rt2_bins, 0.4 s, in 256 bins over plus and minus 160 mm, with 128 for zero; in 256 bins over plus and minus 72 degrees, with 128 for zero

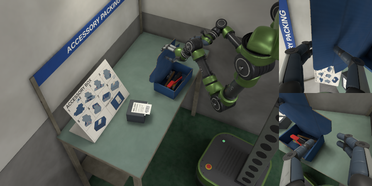R 567 -203 1009, 73 49 -49, 55 -84 -2, 59, tips 0 -39 146, 12 38 147, -12 37 147. L 628 22 1088, 94 0 -35, -35 0 -94, 42, tips 0 29 146, 12 -30 147, -12 -29 147. Base. Camera -55 1149 2259, 41 -50 -76, -81 -58 -5

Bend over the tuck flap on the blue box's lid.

0 128 128 128 128 128 128 134 128 128 128 128 128 128 128 128 128 113 128 129 128 128 128 191 128 123 128 128 130 128 128 126 128 128 128 128
